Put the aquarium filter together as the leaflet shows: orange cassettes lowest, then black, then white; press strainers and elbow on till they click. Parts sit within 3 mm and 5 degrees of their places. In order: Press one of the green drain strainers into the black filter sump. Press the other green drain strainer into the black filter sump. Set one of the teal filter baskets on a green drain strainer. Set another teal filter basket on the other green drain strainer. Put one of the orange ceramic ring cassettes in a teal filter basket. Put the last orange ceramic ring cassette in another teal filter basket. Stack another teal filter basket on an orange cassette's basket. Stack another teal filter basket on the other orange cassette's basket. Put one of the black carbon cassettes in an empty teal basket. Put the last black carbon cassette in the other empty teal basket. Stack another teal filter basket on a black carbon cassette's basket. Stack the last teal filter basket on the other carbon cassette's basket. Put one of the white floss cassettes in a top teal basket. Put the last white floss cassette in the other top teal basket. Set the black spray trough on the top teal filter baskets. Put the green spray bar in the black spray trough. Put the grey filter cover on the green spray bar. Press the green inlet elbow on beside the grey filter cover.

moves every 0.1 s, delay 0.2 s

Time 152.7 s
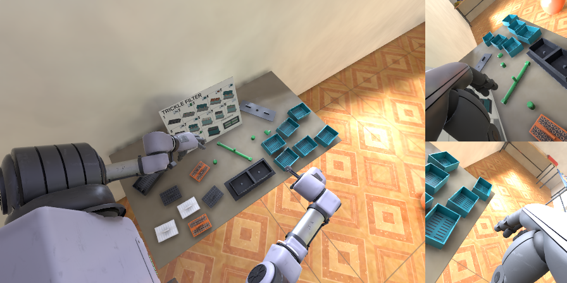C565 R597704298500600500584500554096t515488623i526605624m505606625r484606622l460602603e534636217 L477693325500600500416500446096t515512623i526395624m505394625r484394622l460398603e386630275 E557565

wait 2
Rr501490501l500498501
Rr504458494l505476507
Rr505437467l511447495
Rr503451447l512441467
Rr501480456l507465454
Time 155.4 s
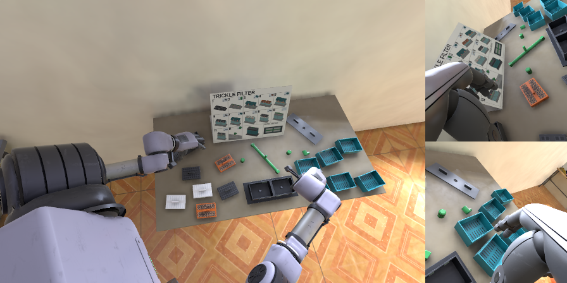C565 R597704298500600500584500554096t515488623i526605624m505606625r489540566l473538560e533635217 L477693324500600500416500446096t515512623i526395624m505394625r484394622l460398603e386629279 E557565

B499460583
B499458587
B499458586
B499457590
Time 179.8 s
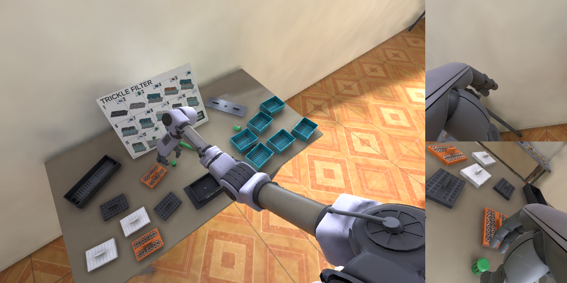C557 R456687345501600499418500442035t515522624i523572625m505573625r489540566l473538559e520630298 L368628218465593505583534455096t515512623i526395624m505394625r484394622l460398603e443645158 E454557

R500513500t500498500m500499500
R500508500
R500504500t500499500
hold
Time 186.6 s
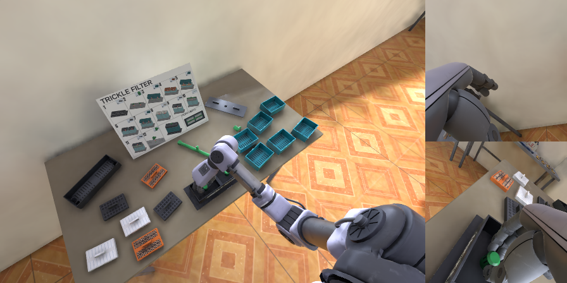C557 R493693317499600498418498442017t514530624i522563625m505561625r488544556l472540551e563654274 L368628218465593505583534455096t515512623i526395624m505394625r484394622l460398603e443646158 E454557

R500496500t501492500i501509499m500510500r500498504l500499504
R500490500t501492501i501508500m500512501r500499505l501498505
R500484500m500507500r500499505l501498506
R500480500i500501500m500502500r500499505l500499504
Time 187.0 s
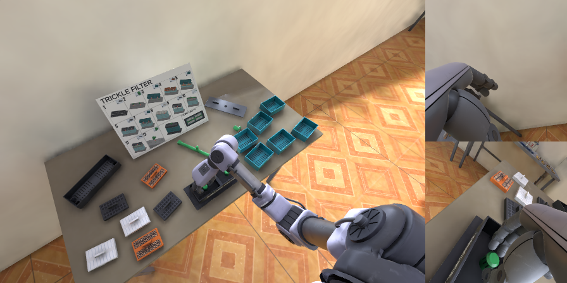C557 R493692317499600498418498442030t515524624i523570625m505568625r488542558l472539553e563654274 L368628218465593505583534455096t515512623i526395624m505394625r484394622l460398603e443645158 E454557

R500481500r500499504l500500503
R499488500t500501500r500498504l500500502
R500496500
hold
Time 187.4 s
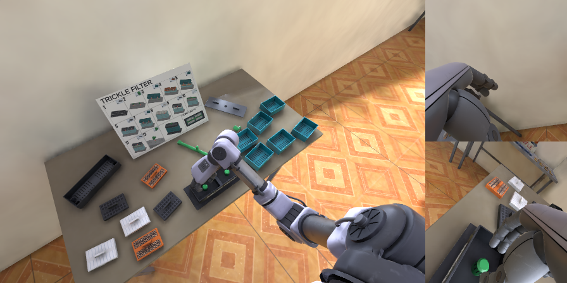C557 R493684317499600498418498442037t515521625i523572625m505572625r489541564l473538559e563653276 L368628218465593505583534455096t515512623i526395624m505394625r484394622l460398603e443645158 E454557

R500500500
R500499501t500498500i500502500m500502500
R502494503500501500500t500494500i501506500m500505500
R506489508500503500500t500491500i501509500m500508500
R514488517500507500500t500490500i501510500m500510500
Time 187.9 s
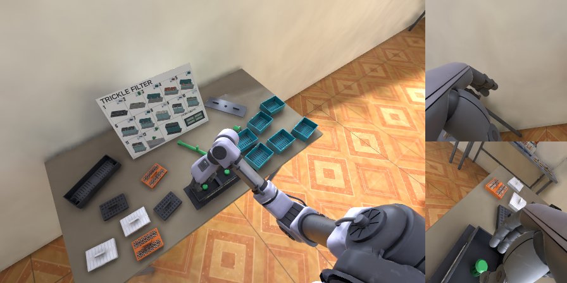C557 R493683317499600498418498442038t515521624i523573625m505574625r489540566l473538559e563653276 L368628218465593505583534455096t515512623i526395624m505394625r484394622l460398603e443645158 E454557

R521490526500511500500t500489500i501510500m500511500
R527492533500515499500t500489500i501510500m500511500
R531494538500517499500t500489500i501510500m500511500
R532496539500519500500t500489500i501510500m500511500
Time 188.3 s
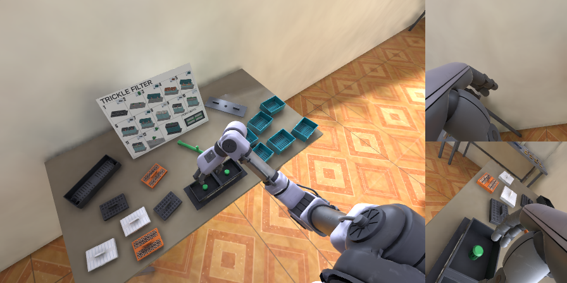C557 R499679325499600498412498452063t515508625i524586625m505586625r489540566l473538559e572650283 L368628218465593505583534455096t515512623i526395624m505394625r484394622l460398603e443645158 E454557

R532497540500520500500t500489499i501509500m500510500
R532498539500519500500i501507500
R531499538500519500500t500497500
R531499539500519500500
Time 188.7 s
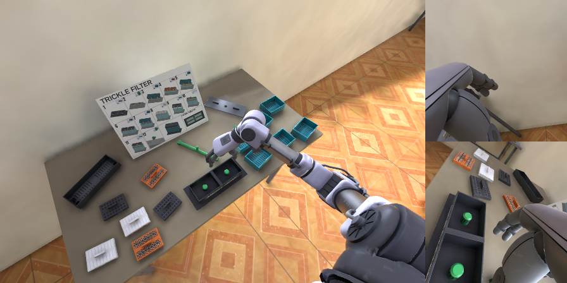C557 R511677339500600498403499475088t515495624i525598625m505599625r489540566l473538559e593638295 L368628218465593505583534455096t515512623i526395624m505394625r484394622l460398603e443645158 E454557

R532499540501519500500
R532499539501519500500
R532500539501519500500
R532500539500520500500
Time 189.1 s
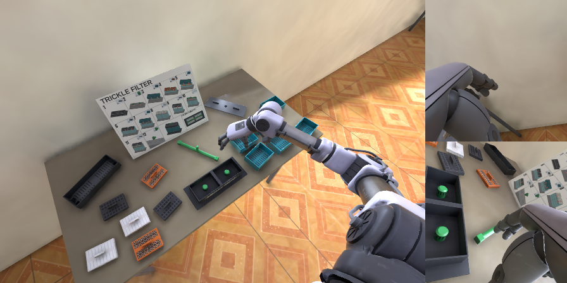C557 R525676358499600498400499505095t515492624i526602625m505602625r489540566l473538559e606624302 L368628218465593505583534455096t515512623i526395624m505394625r484394622l460398603e443645158 E454557

R531501539500519499500
R531501539501519499500
R531501539501519499500
R532502539501519500500
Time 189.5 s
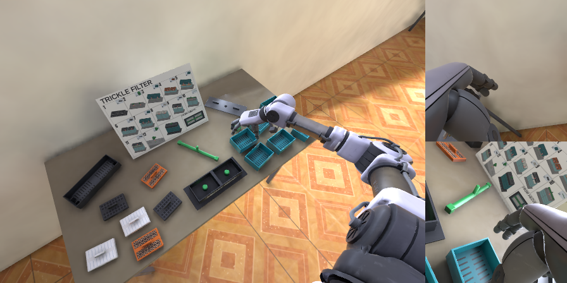C557 R539676374499600498406500533095t515492624i526602625m505602625r489540566l473538559e612614306 L368628218465593505583534455096t515512623i526395624m505394625r484394622l460398603e443645158 E454557

R530503539501519500500
R527504535501517499500
R524505530501515499500
R521507525501511499500
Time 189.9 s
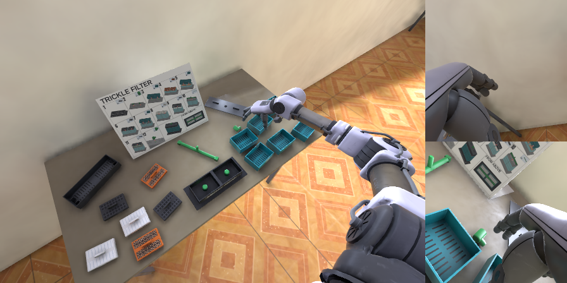C557 R552677391499600499418500558095t515492624i526602625m505602625r489540566l473538559e611612308 L368628218465593505583534455096t515512623i526395624m505394625r484394622l460398603e443645158 E454557

R517508521500508499500
R510509514500505500500
R505509507
R502507502
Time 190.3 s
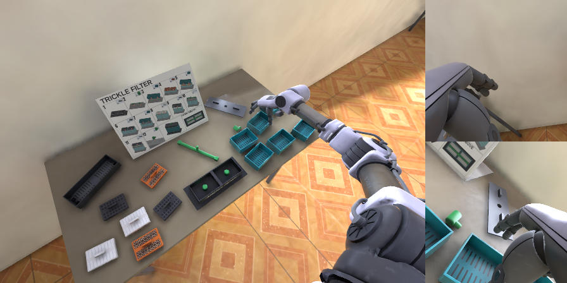C557 R560680401499600499428500569095t515492624i526602625m505602625r489540566l473538559e605616310 L368628218465593505583534455096t515512623i526395624m505394625r484394622l460398603e443645158 E454557

hold
hold
hold
R500508500500501499500t500501500i500498500m500498500
R501516500t500503501i500497501
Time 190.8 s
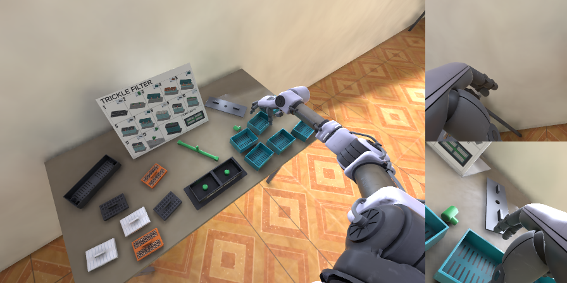C557 R561682402499600500428500570095t515492624i526602625m505602625r489540566l473538559e603617310 L368628218465593505583534455096t515512623i526395624m505394625r484394622l460398603e443646158 E454557

R500520500t500509502i500495501m500495500r500501498l500500498
R500517501501501500500t500501500i500499500m500499500r500501500l500500501
R500513501t500498499m500501500r500500501l500500501
R500508500l500500501
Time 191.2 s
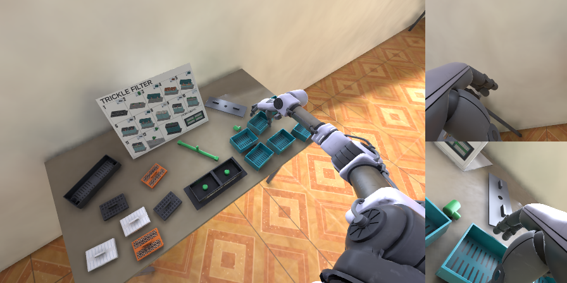C557 R561686402500600499429500570091t515494625i525600626m505600625r489540566l473538559e600621310 L368628218465593505583534455096t515512623i526395624m505394625r484394622l460398603e443645158 E454557

R500504500
hold
hold
R500500500
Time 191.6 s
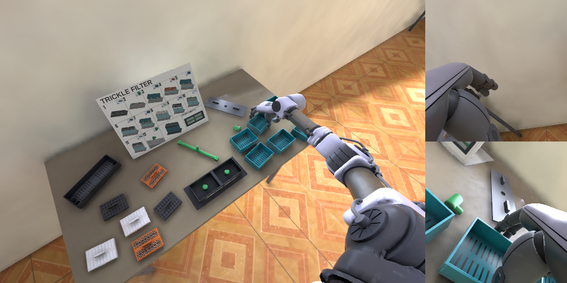C557 R561691402500600500430500571090t515494624i525599626m505600625r489540566l473538560e597623310 L368628218465593505583534455096t515512623i526395624m505394625r484394622l460398603e443646158 E454557

Rt500502500i500499500m500498500
Rt500505500i500495500m500495500
Rt500505500m500495500
Rt500505500i500496500m500495500
Rt500505500i500496500m500495500
Rt500505500i500496500m500495500
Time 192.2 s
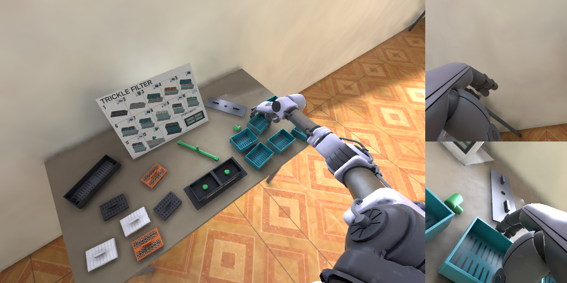C557 R561691402500600500430500571082t515498624i525595626m505595625r489540566l473538560e597623310 L368628218465593505583534455096t515512623i526395624m505394625r484394622l460398603e443646158 E454557

Rt500502500i500501500m500499500
Rt500511501i500497501m500496500r500500498l500500499
Rt501521501i499491501m500491500r500500497l500500497
Rt501527499i499487500m500487499r500500497
R500499500r500500497l500500497
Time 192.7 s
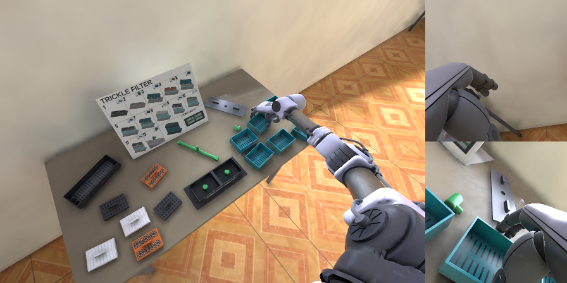C557 R561691402500600500430500571076t515502624i525593626m505593625r489540565l473538559e597623310 L368628218465593505583534455096t515512623i526395624m505394625r484394622l460398603e443645158 E454557

R500493500m500487499r500500497
R500484500r500500497l500500498
R500472500r500500497l500500498
R498464496
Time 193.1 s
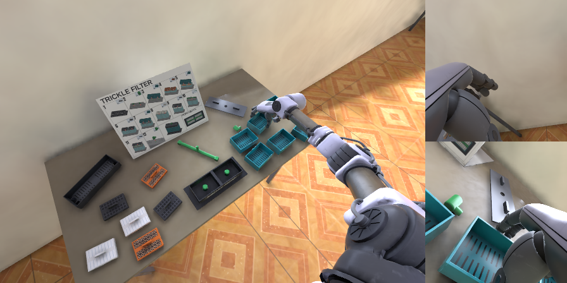C557 R561689402500600500430500571074t515503625i525592625m505593625r489540561l473538556e598622310 L368628218465593505583534455096t515512623i526395624m505394625r484394622l460398603e443645158 E454557

R491462485500501500500r500501497l500501498
R482468472500503500500
R474479460499503500500
R470488454499503500500t502525499r500501499l500501498
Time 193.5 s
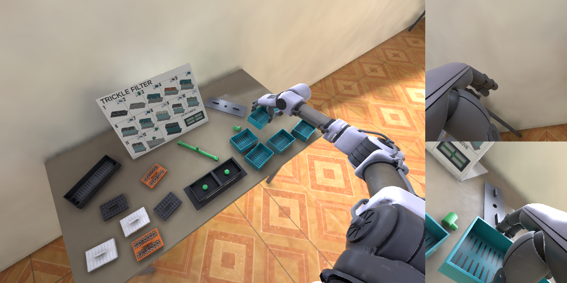C557 R559675398501600501430500572074t515503625i525592625m505593625r488541557l473538553e608613309 L368628218465593505583534455096t515512623i526395624m505394625r484394622l460398603e443645158 E454557

R469494453499503501500
R469497454499503501500
R468499452499503501500
R468501452499503501500
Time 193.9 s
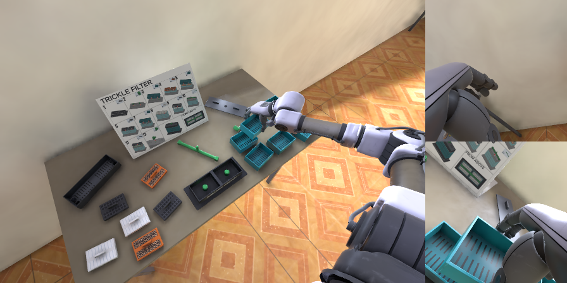C557 R547670380501600501434500575074t515503625i525592625m505592625r488542556l472539551e619602307 L368628218465593505583534455096t515512623i526395624m505394625r484394622l460398603e443645158 E454557

R469503453499503500500
R470503455500503500500
R469503454500503500500
R470504455500503500500
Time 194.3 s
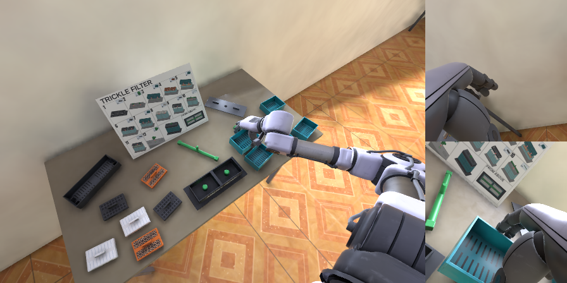C557 R534671360501600500437500578074t515503625i525592625m505592625r488542556l472539551e619615298 L368628218465593505583534455096t515512623i526395624m505394625r484394622l460398603e443645158 E454557

R472505459499502500500
R475507464499502500500
R480508471
R485510477500501500500
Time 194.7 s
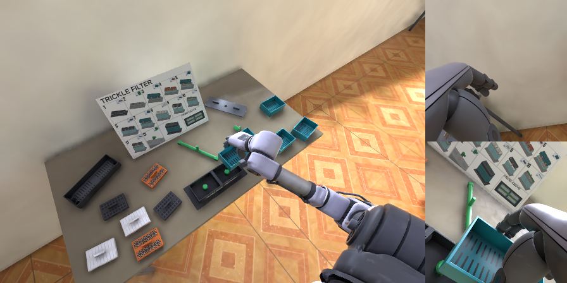C557 R522673342500600500441500580074t515503625i525592625m505592625r488542556l472539551e602642277 L368627218464593505583534455096t515512623i526395624m505394625r484394622l460398603e443646158 E454557

R492510486
R496510493
Rt503525499r500501499l500501500
hold
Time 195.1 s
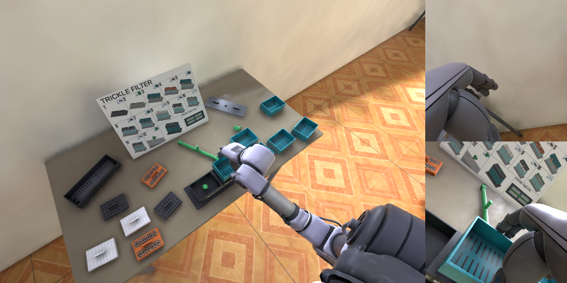C557 R517676334500600500442500581074t515503625i525592625m505592625r488542556l472539551e586652260 L368628218464593505583534455096t515512623i526395624m505394625r484394622l460398603e443646158 E454557

R500500500
hold
hold
R500503500500501499500
R499505500
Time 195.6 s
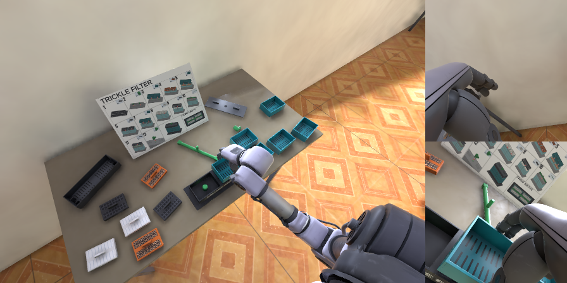C557 R516678333500600500442500581074t516503625i525592625m505592625r488543555l472540551e585653258 L368628218465593505583534455096t515512623i526395624m505394625r484394622l460398603e443646158 E454557

R499506500501500499500
R500506500
R500506500
R500506500
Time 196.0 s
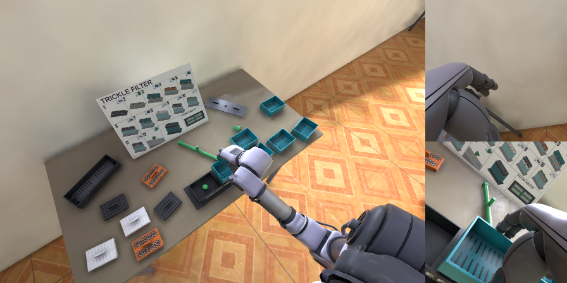C557 R516679333501600501442500582074t516503625i525592625m505592625r488543555l472540551e583654257 L368628218465593505583534455096t515512623i526395624m505394625r484394622l460398603e443646158 E454557

R500505500
R500505500
hold
hold
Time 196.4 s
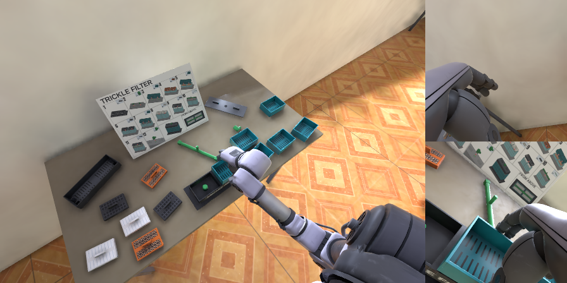C557 R516682333502600501442500582074t516503625i525592625m505592625r488543555l472540551e583654256 L368628218465593505583534455096t515512623i526395624m505394625r484394622l460398603e443646158 E454557

R500500500
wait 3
Rt501521499i499490501m500489499
Rt500509501i500496501m500495500
Rt500499500i500501500m500501500
hold
R501501499i500501500m500501500
Rt500500501i500501500m500501500
Rt500498500i500502500m500502500
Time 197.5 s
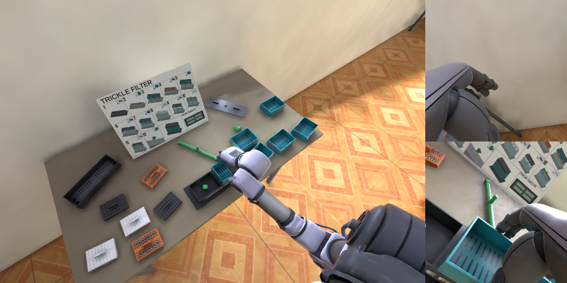C557 R516682333502600501442500582078t516500625i525594625m505594625r488543555l472540551e583654255 L368628218465593505583534455096t515512623i526395624m505394625r484394622l460398603e443646158 E454557

R500500500t500494500i500505500m500506500r500499502l500499502
Rt500493499i501506500m500507500r500499505l500499504
Rt500494499i500505500r500499505l500499504
Ri500502500r500499505l500499505
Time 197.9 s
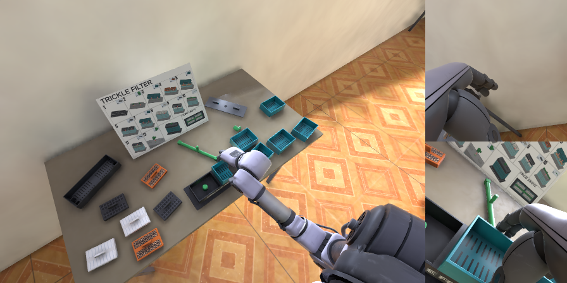C557 R516682333502600501442500582084t515498625i525597625m505597625r488542556l472540551e583654255 L368628218465593505583534455096t515512623i526395624m505394625r484394622l460398603e443646158 E454557

Rr500499505l500499504
Rr500499505l500499503
Rl500499502
hold
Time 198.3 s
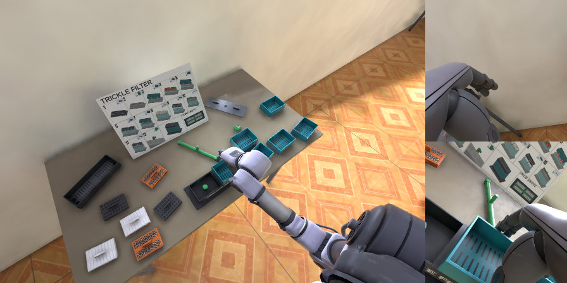C557 R516682333502600501442500582094t515492624i526602625m505602625r489541563l473538558e583654255 L368628218465593505583534455096t515512623i526395624m505394625r484394622l460398603e443645158 E454557

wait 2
R500495500
R500489500
R500481500
R500475500
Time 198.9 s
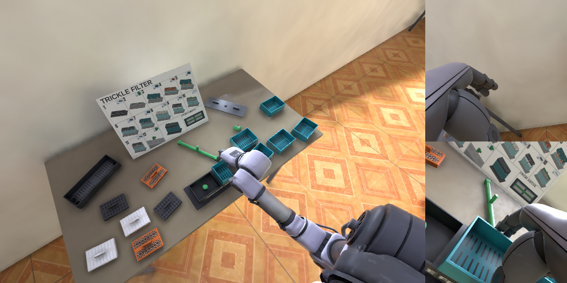C557 R516682333502600501442500582095t515492624i526602625m505602625r489540566l473537559e583654255 L368628218465593505583534455096t515512623i526395624m505394625r484394622l460398603e443645158 E454557

R500475500
R500481501
R500489500
hold
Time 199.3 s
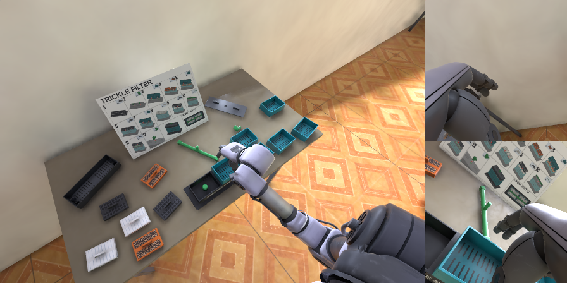C557 R516673333502600501442500582095t515492624i526602625m505602625r489540566l473537559e583653259 L368628218465593505583534455096t515512623i526395624m505394625r484394622l460398603e443645158 E454557

hold
hold
hold
B503493493
B508480480
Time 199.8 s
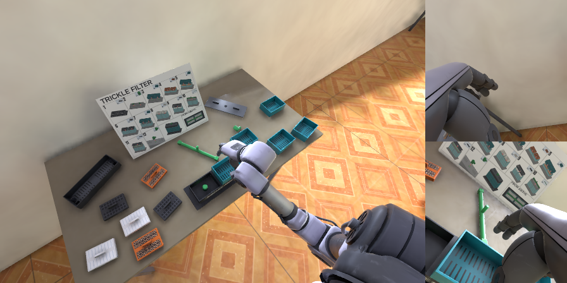C557 R516670333502600501442500582095t515492624i526602625m505602625r489540566l473537559e583653261 L368628218465593505583534455096t515512623i526395624m505394625r484394622l460398603e443645158 E454557

R501499503500500499500 B513465464
B517454453
B518451450
B516458457
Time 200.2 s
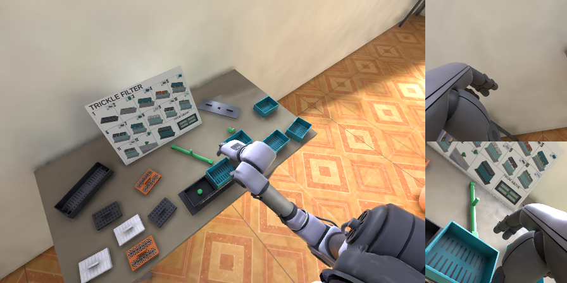C558 R516670333502600501442501582095t515492624i526602625m505602625r489540566l473537559e583653261 L368627218464593505583534455096t515512623i526395624m505394625r484394622l460398603e443645158 E454557

B512470468
B506485484
hold
hold
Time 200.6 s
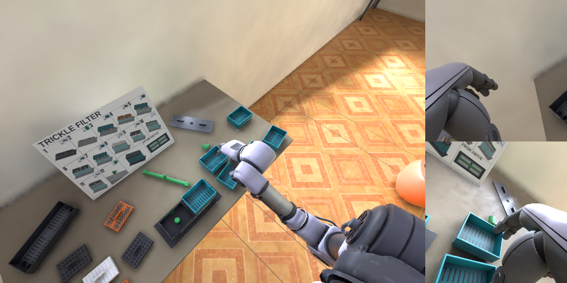C557 R517670334502600501442501582095t515492624i526602625m505602625r489540566l473537559e582654260 L368628218465593505583534455096t515512623i526395624m505394625r484394622l460398603e443646158 E454557

hold
hold
hold
hold
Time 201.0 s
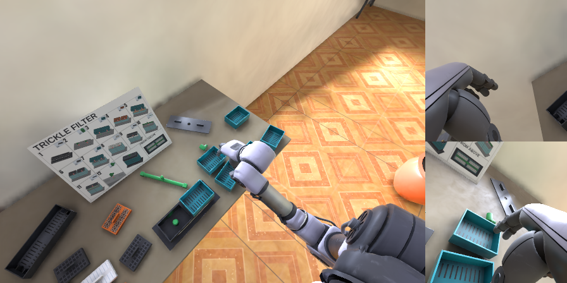C557 R516670333502600501442501582095t515492624i526602625m505602625r489540566l473537559e582653261 L368628218464593505583534455096t515512623i526395624m505394625r484394622l460398603e443645158 E454557

hold
hold
R502500508
R504501517
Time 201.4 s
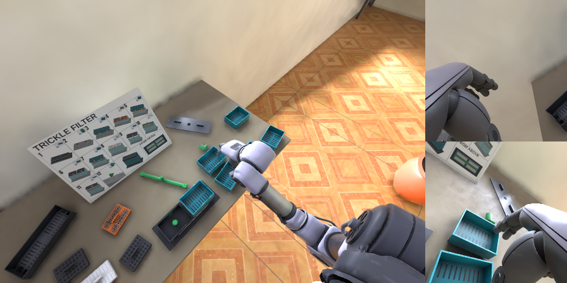C557 R516670333502600501442501582095t515492624i526602625m505602625r489540566l473537559e582653261 L368628218465593505583534455096t515512623i526395624m505394625r484394622l460398603e443645158 E454557

R507502531500498500500
R509503542500497500500
R510503550500497501500
R511504555500497501500
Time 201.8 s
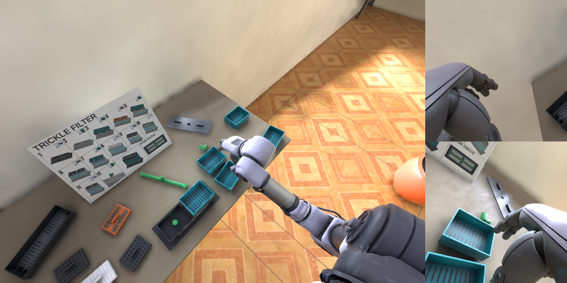C557 R518671340503600501441501581095t515492624i526602625m505602625r489540566l473537559e588650270 L368628218465593505583534455096t515512623i526395624m505394625r484394622l460398603e443645158 E454557

R513504558500497501500
R513504559500496501500
R512504558500496501500
R512505557501497501500
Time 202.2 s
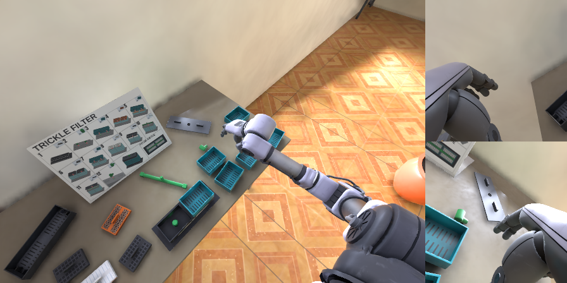C557 R522672362502600500437501578095t515492624i526602625m505602625r489540566l473537559e597639290 L368628218465593505583534455096t515512623i526395624m505394625r484394622l460398603e443645158 E454557

R512506558501497501500
R512507556501496501500
R511508553
R509508547501497500500
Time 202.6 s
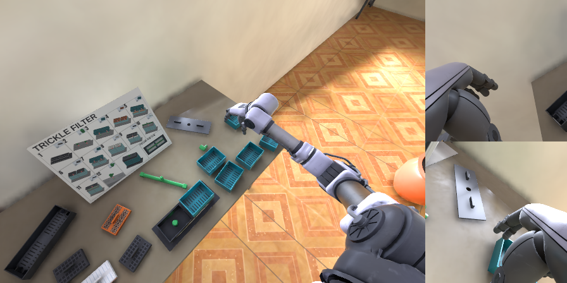C557 R528674386501600499434501575095t515492624i526602625m505602625r489540566l473537559e591633303 L368628218464593505583534455096t515512623i526395624m505394625r484394622l460398603e443646158 E454557

R507510537
R505512529501498500500
R503513517
R501511508
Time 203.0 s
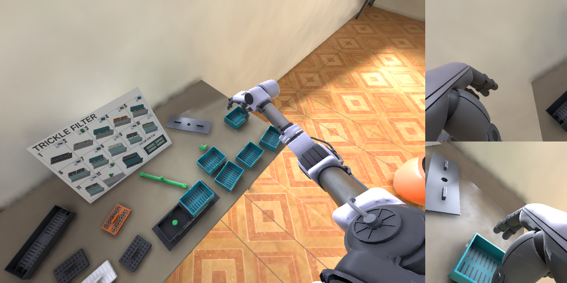C557 R532677406500600499430500572095t515492624i526602625m505602625r489540566l473537559e577628314 L368628218464593505583534455096t515512623i526395624m505394625r484394622l460398603e443646158 E454557

R499507502
hold
hold
hold
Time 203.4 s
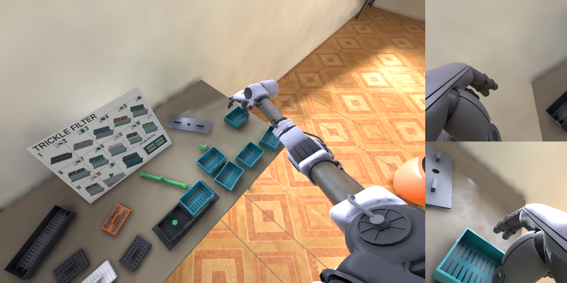C557 R533682411500600500430500571095t515492624i526602625m505602625r489540566l473537559e571626317 L368628218465593505583534455096t515512623i526395624m505394625r484394622l460398603e443646158 E454557

R500509500t500502500i500498500m500498500
R500517500500499500500t500505501
R499521499t500510502i500496501m500496500r500500498l500500498
R499519500t499500500i500500499m500499500r500500501l500501500
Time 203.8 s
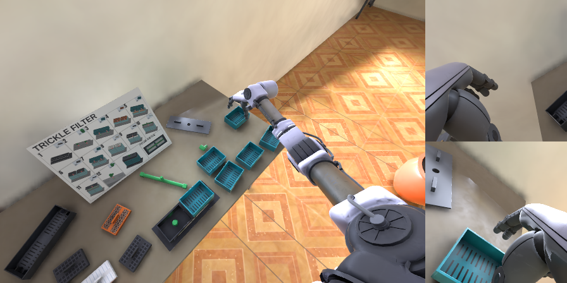C557 R533683411500600500430500571094t515492624i525601626m505601625r489540566l473537559e570626317 L368628218465593505583534455096t515512623i526395624m505394625r484394622l460398603e443645158 E454557

R500514500t500497499i500501499r500500501l500500501
R500508500t500495499m500501500l500500501
R501504500i500501500
R500502500
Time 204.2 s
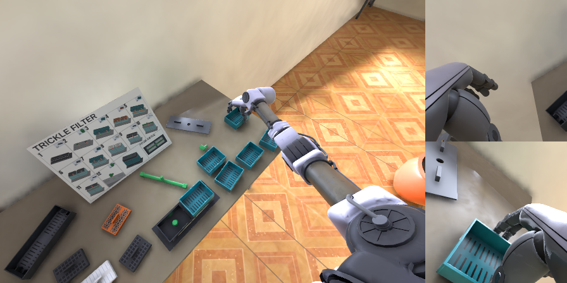C557 R532690411500600500429500571088t515496625i525599625m505599625r489540566l473538559e566626317 L368628218465593505583534455096t515512623i526395624m505394625r484394622l460398603e443646158 E454557

hold
hold
Rt500502500i500497500m500498500
Rt500505500i499494500m500495500
Rt500505500i499494500m500495500
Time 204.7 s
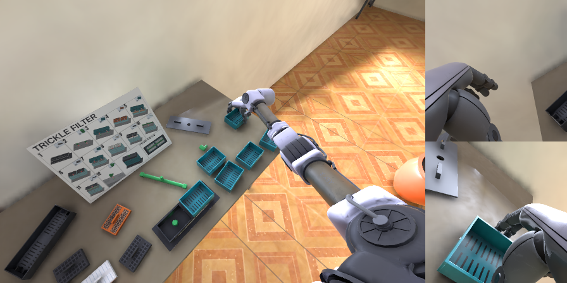C557 R532691411500600500429500571091t515494624i525600625m505599625r489540566l473538560e566626317 L368628218465593505583534455096t515512623i526395624m505394625r484394622l460398603e443646158 E454557

Rt500505500i499494500m500495500
Rt500505500i499494500m500495500
Rt500502500i500499500m500495500
Rt500501500i500498500m500499500
